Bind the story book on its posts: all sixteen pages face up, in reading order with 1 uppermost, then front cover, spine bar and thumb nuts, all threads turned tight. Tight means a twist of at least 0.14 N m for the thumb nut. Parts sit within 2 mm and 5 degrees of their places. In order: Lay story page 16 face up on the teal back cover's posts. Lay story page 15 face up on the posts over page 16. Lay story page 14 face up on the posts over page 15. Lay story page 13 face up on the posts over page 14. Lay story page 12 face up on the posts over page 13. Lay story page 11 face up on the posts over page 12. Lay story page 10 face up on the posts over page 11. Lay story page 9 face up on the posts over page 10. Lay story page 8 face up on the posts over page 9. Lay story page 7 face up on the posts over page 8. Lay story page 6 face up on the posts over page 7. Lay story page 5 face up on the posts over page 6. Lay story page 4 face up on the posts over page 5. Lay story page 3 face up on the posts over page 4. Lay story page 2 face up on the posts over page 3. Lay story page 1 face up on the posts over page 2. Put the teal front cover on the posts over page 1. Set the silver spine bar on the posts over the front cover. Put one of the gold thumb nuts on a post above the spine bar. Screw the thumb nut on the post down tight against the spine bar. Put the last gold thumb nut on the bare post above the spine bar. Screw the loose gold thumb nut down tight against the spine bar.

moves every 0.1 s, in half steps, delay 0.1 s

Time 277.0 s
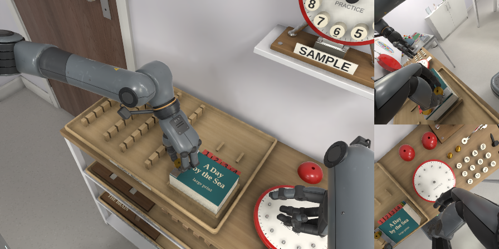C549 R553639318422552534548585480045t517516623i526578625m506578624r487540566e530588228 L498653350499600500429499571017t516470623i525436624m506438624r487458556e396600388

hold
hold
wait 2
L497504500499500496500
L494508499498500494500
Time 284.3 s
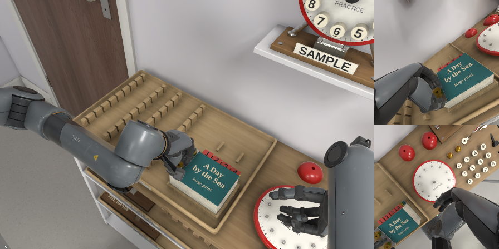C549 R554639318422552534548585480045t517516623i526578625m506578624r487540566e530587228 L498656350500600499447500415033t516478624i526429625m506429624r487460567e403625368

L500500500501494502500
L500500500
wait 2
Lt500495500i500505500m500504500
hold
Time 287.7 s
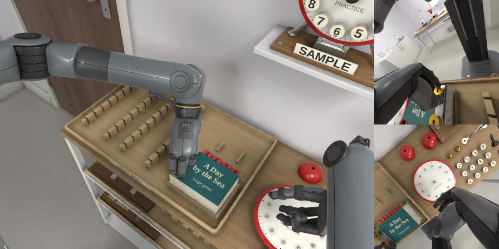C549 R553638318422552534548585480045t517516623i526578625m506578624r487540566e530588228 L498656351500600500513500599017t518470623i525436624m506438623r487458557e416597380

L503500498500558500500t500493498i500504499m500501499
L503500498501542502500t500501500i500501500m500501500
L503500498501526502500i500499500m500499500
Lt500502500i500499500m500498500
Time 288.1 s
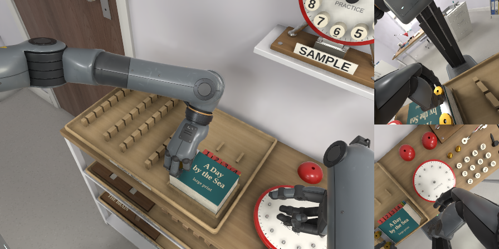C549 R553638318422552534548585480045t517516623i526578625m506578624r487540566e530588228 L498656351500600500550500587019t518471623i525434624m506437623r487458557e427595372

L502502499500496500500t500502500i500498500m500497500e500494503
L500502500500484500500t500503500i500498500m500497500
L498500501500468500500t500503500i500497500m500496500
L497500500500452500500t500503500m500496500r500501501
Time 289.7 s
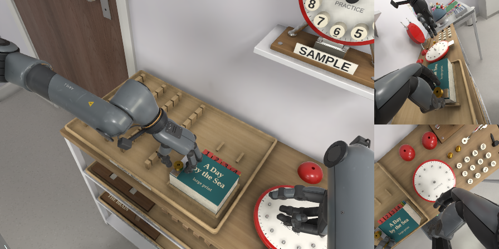C549 R553638318422552534548585480045t517516623i526578625m506578624r487540566e530588228 L498656350499600499400499508033t517478624i526429625m506428624r487460566e390605387

L502498499503404498500
L500500500503406500500
L500500500503412500500t500495500i500505500m500505500
L500500500503422500500e552528455
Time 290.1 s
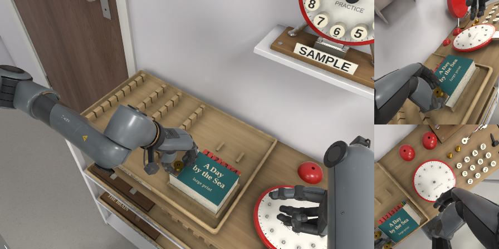C549 R553638318422552534548585480045t517516623i526578625m506578624r487540566e530588228 L498656350500600499419499441033t517478624i526429625m506428624r487460566e395618378

L499500498501440502500t500495500i500505500
L499500498501458502500t500496500i500505500m500505500
L499502498501474502500t500496500
L500500500i500502500m500501500
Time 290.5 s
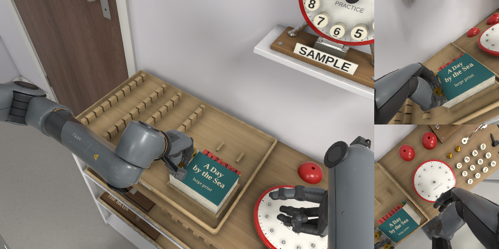C549 R554639318422552534548585480045t517516623i526578625m506578624r487540566e530587228 L498656350500600499450500413020t517472624i525435625m506435625r487460566e405623369

Lt501492498i500503499m500503499r500500498
Lt501487496i500506498m500506497r500500497
Lt501487496
L498500501500504500500t501486496i499508498m500508498r500500497
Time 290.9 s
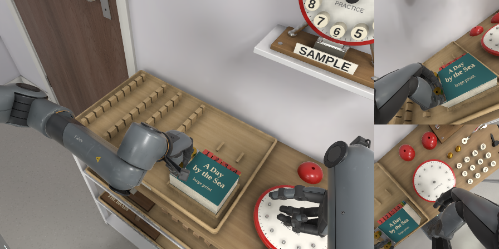C549 R553639318422552534548585480045t517516623i526578625m506578624r487540566e530587228 L498656350500600500451500413018t517470623i525436624m506436624r487460564e405623369

L500500503500514500500t502486496i499508498m500507498r500500497
L500500503500530500500
L498500501500548500500r500500497
L501500502500566500500e458470545
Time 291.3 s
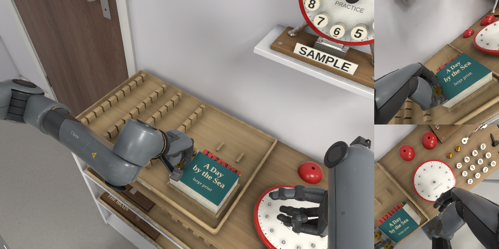C549 R553638318422552534548585480045t517516623i526578625m506578624r487540566e530587228 L498656350500600500437500422017t518470623i525437624m506437624r487460561e403623371

L501502502500582500500t500488496i500506498m500505498r500499497
L501502502500592500500t500488497
L501502502500594500500t500489497i500505499m500503499r500499498
L501502502497596500500t500487497m500504499r500499499
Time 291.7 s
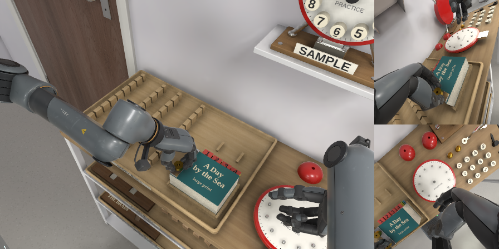C549 R553638318422552534548585480045t517516623i526578625m506578624r487540566e530588228 L498656350499600501404500473017t518471623i525438624m506437624r487459558e393615381

L501502502497596500500t500486496r500499499
L502502503498594501500r500499499
L502504503500592500500t500488497
L502504503500590500500t499489498i500504499m500503499
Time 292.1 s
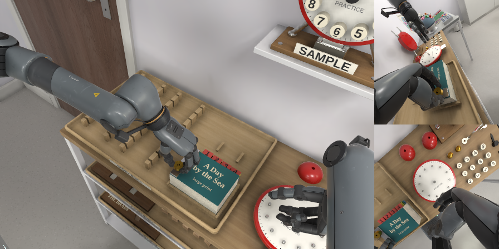C549 R553638318422552534548585480045t517516623i526578625m506578624r487540566e530588228 L498656350499600501409499542017t518471623i525437625m506438624r486458557e391602388

L504504502498592501500t499490498m500502499
L504504502498596501500
L504502502497596500500t499492498i500503499m500501500
L506502501498596501500t498493498
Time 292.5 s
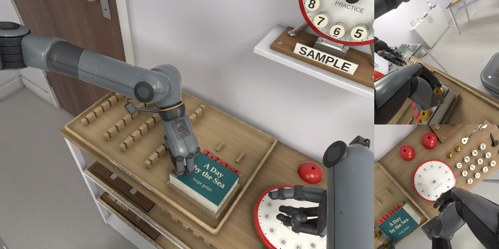C549 R553638318422552534548585480045t517516623i526578625m506578624r487540566e530588228 L498656351500600501458499591017t518471624i525437625m506437624r486457556e402595388

L506502501498596501500t498494498i500503499m500501500r500500501
L506502498498590501500
L505502496500578500500t498493498i500505499
L503500498500562500500t499496499i500503499
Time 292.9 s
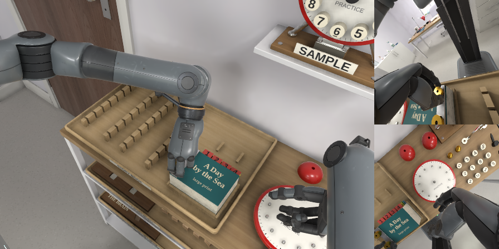C549 R553638318422552534548585480045t517516623i526578625m506578624r487540566e530588228 L498656351500600500524500597018t518471623i525436625m506437624r486457557e419595379

L503500498501544502500t500499500i500501500m500501500
L503500498501528502500t500501500i500499500m500499500r500500499
L503500498500514500500t500502500i500499500m500498500
L502500499500500500500t500502500i500498500m500497500e503492500
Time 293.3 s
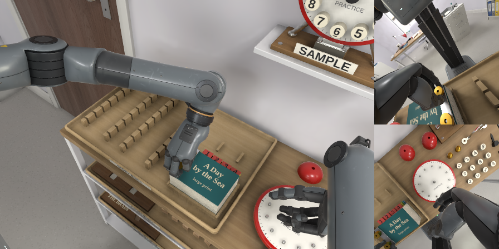C549 R553639318422552534548585480045t517516623i526578625m506578624r487540566e530588228 L498656351500600500551500586020t518472624i525434625m506437624r486457557e428594372

L500500500500486500500t500502500i500498500m500496500
L500500500502472499500t500506500i501494500m500493500r500501503
L499502498500456500500t499505500r500501505
L498500501500438500500i500497500r500500506
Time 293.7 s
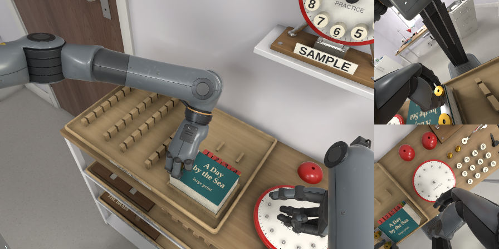C549 R554639318422552534548585480045t517516623i526578625m506578624r487540566e530588228 L499656350500600500538500593029t518476624i526430625m506431624r487458558e426593374

L498500501500420500500r500501506e428510547
L498500501499410498500r500501505
L497502500499406498500r500501504
L497502500500406500500e418496537
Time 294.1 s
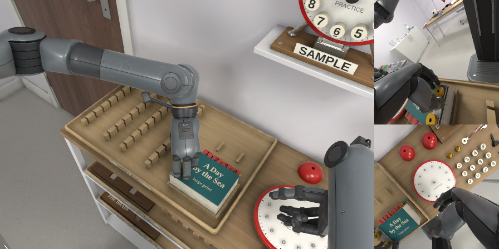C549 R554639318422552534548585480045t517516623i526578625m506578624r487540566e530588228 L499656351500600500477500597034t517478624i526428625m506428625r487459565e412596383

L497500500502408499500
L500500500502410499500
L499500498499414498500
L499500498500414497500
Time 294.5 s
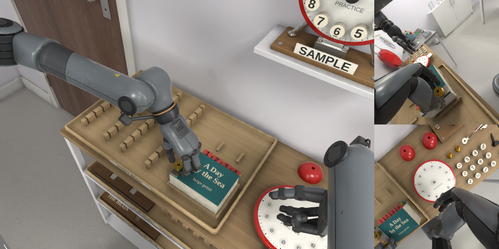C549 R553639318422552534548585480045t517516623i526578625m506578624r487540566e530587228 L498657351499600501420499560034t517478624i526428625m506428625r487459566e397594389

L499500498500410497500e466556487
L500498497500408497500
L502498499502406499500
L502500499502404499500
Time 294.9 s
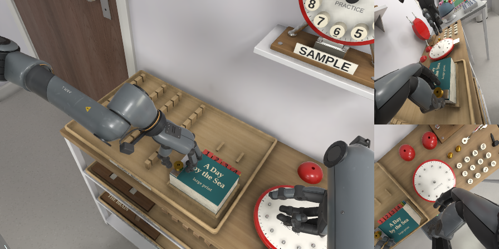C549 R553638318422552534548585480045t517516623i526578625m506578624r487540566e530588228 L498656350500600499400500497034t517478624i526428625m506428625r487459566e390604387

L500500500502404499500
L500500500503408500500t500497500i500504500m500503500e553542457
L500498500503418500500t500495500i499506500m500505500
L500498500503432500500i499506500m500505500
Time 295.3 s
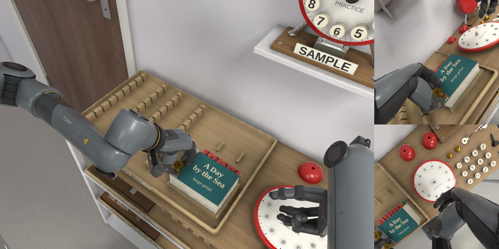C549 R553638318422552534548585480045t517516623i526578625m506578624r487540566e530588228 L498656350501600499425500434031t517477624i526430625m506430625r487459566e397616379

L500500500501452502500t500496500i499506500m500505500
L500500500501468502500t500496500m500504500
L498500501501484502500m500503500
Lt500498499i500503499
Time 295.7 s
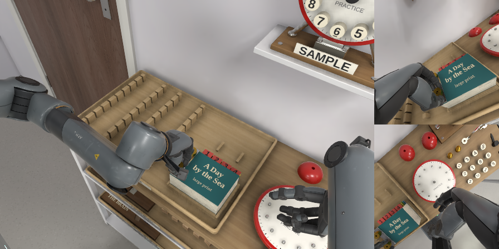C549 R554639318422552534548585480045t517516623i526578625m506578624r487540566e530588228 L498656350501600500451500413020t517472624i525436625m506435625r487459566e405621371

Lt500492498i500505498m500504498r500500498
Lt501487496i499508497m500506497r500500497
L499500498501502502500t501489497i500506498
L499500498500510500500t501492498i500504499m500504499r500500497
L498500501500524500500r500500497
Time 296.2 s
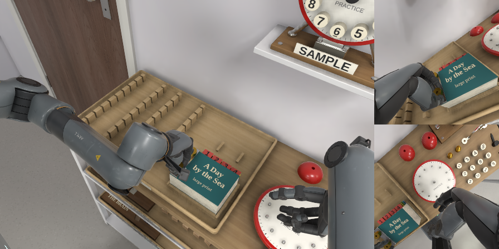C549 R554639318422552534548585480045t517516623i526578625m506578624r487540566e530588228 L498656350500600500451500413017t517471623i525438624m506436624r487459564e406621371

L498500501500542500500e472478533
L498500501500558500500t500492498i500505499r500500497
L500500503500574500500t500490497i500506498m500504498
L501502502498588501500t500489497m500505498r500499497
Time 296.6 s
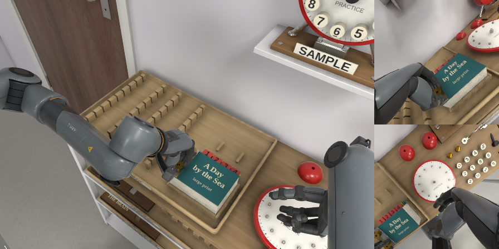C549 R553639318422552534548585480045t517516623i526578625m506578624r487540566e530588228 L498656350500600500428500431017t518471623i525438624m506436624r487459561e400617377

L500502503498594501500t500487496i500507498e454446546
L500502503499596498500r500499498
L500502503499596498500m500505498r500499498
L502502503498594501500
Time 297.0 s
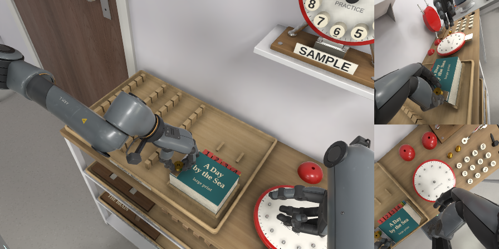C549 R553638318422552534548585480045t517516623i526578625m506578624r487540566e530588228 L498656350500600501400500502017t518471623i525439624m506437624r487458557e390603388

L502502503498592501500
L501504504498588501500
L504504505500588500500
L504502505500590500500
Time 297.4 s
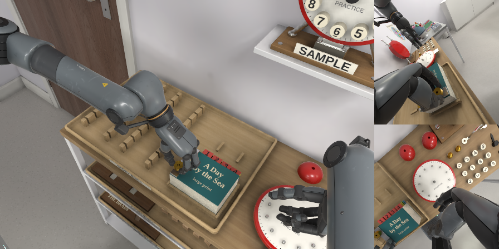C549 R553638318422552534548585480045t517516623i526578625m506578624r487540566e530588228 L498656350499600501418499558017t518471623i525439624m506437624r486458556e395593390

L504502502498592501500
L504502502498596501500
L506502501498596501500t498487496
L506502501498594501500
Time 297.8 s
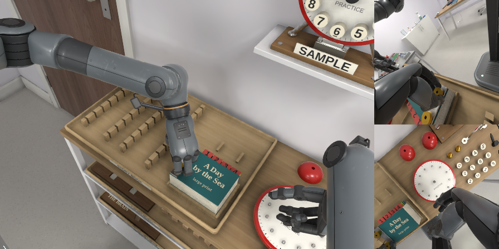C549 R553638318422552534548585480045t517516623i526578625m506578624r487540566e530588228 L497656351500600501474499597017t518471623i525438624m506437624r486458556e409593386

L507500500498586501500
L507500500500574500500t498489497i500506498m500504499
L506500498500556500500t499495499i500503499m500502499
L506500498500538500500t500501500i500501500m500501500
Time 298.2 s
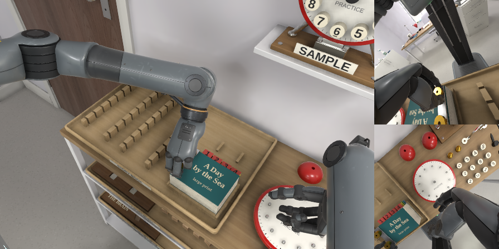C549 R553638318422552534548585480045t517516623i526578625m506578624r487540566e530588228 L498656351500600499541500591017t518470623i525437625m506436624r486458556e427593374

L506500498501522502500t500502500i500499500m500499500
Lt500502500i500499500m500499500
L503500498502494499500t500502500i500499500m500498500
L502500499502480499500t500504500i500498500m500496500e486496515
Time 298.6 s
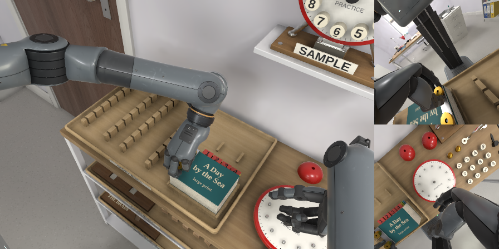C549 R553639318422552534548585480045t517516623i526578625m506578624r487540566e530588228 L498656351500600500553500585022t518473623i525434625m506435624r486458556e429592372

L500500500500464500500t499506500i501494499m500495500r500501504
L498500501500448500500i501493499m500495500r500502506
L498502501500430500500t499502500r500502508
L498502501499414498500i500499500e421508552
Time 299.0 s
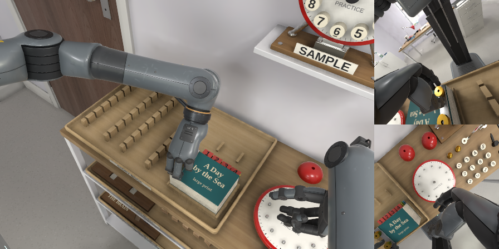C549 R554639318422552534548585480045t517516623i526578625m506578624r487540566e529587228 L499656351500600500530500595031t518478623i526429624m506430624r487459560e424593376

L497500500499406498500r500500504
L497500500500404500500
L497500500500408500500r500500502e424488535
L497500500500412497500
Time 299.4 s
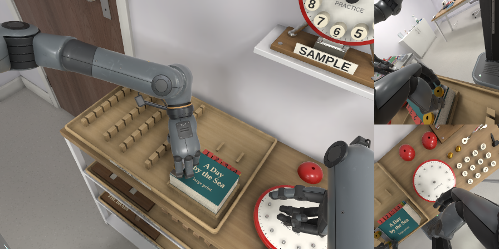C549 R553639318422552534548585480045t517516623i526578625m506578624r487540566e530588228 L498657351499600501463499593033t517478623i526428624m506429624r487460566e406594386

L499502498500414497500t499500500e440508516
L499500498499414498500t499500500e448536503
L499498498499412498500t500500501
L500498500502410499500
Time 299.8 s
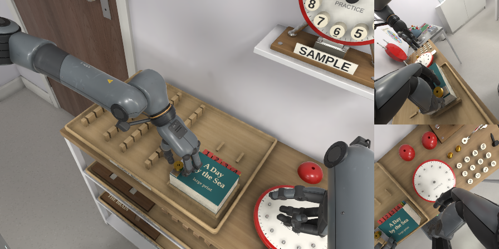C549 R553639318422552534548585480045t517516623i526578625m506578624r487540566e530588228 L498657351499600500414499550033t517478623i526428624m506429624r487460567e394595390

L502500499502406499500
L502500499502404499500
L502500499502404499500
L501498502503404500500
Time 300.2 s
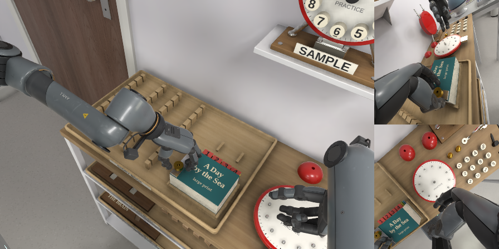C549 R553638318422552534548585480045t517516623i526578625m506578624r487540566e530588228 L498656350500600499401499483033t517478624i526428624m506429624r487460567e391608385

L500498500503408500500t500495500i500503500m500504500
L500500500503422500500t500494500i500504500e554532456
L500500500503438500500m500504500
L500500500503456500500t500495500i500504500m500504500
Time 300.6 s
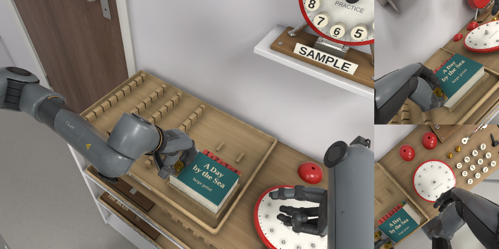C549 R553639318422552534548585480045t517516623i526578625m506578624r487540566e530588228 L498656350501600499433500426027t517475624i526431624m506432624r487460567e401618376

L499500498501472502500t500501499i500504500m500504500
Li500504500
L500500500501498502500t500497499i500499500m500501500
Lt500490499i500501500m500503499r500500498
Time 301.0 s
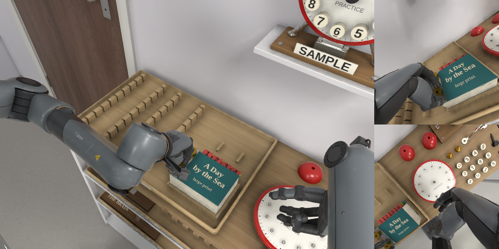C549 R553639318422552534548585480045t517516623i526578625m506578624r487540566e530588228 L498656350500600500452500412022t517473623i525435624m506435625r487460567e406621371

Lt501485497i500503499m500505498r500500497
L498500501500504500500t501485496i500506498m500506497
L500500503500514500500t501485496i500506498m500508497r500500497
L500500503500528500500r500500497
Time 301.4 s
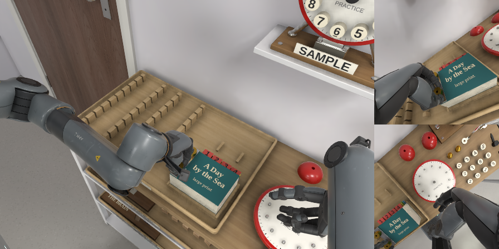C549 R553639318422552534548585480045t517516623i526578625m506578624r487540566e530588228 L498656350500600500451500413017t517469623i525436624m506435624r487460564e406621371

L500500503500546500500
L500500503500564500500r500500497e457470543
L501500504500580500500
L501502504500590500500
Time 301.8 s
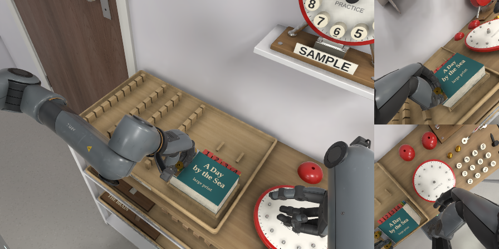C549 R553639318422552534548585480045t517516623i526578625m506578624r487540566e530588228 L498656350500600500425500434017t517469623i525437624m506436624r487460561e399617377

L501502504500594500500i500504499r500499497e457446543
L502502503497596500500
L502504503497596500500
L502504503499596498500
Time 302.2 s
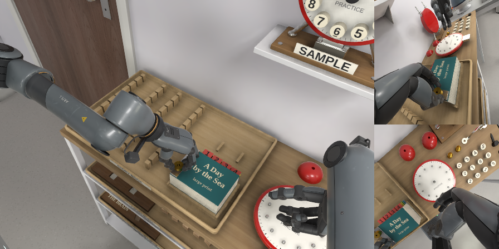C549 R553638318422552534548585480045t517516623i526578625m506578624r487540566e530588228 L498656350499600500400499497017t517470623i525437624m506436624r487459558e391606386

L502504503500590500500r500499499
L504504505498588501500
L505504504498588501500
L506502501497590500500
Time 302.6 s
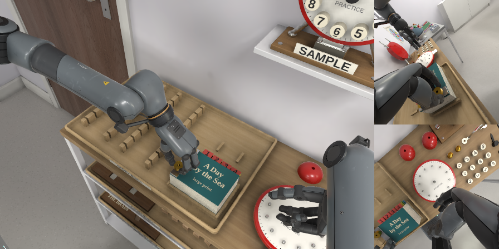C549 R553638318422552534548585480045t517516623i526578625m506578624r487540566e530588228 L497656350499600501421499561017t518470623i525437624m506436624r487458557e396593390

L506502501497594500500
L506502501497596500500
L507502500498596501500
L506502498500594500500
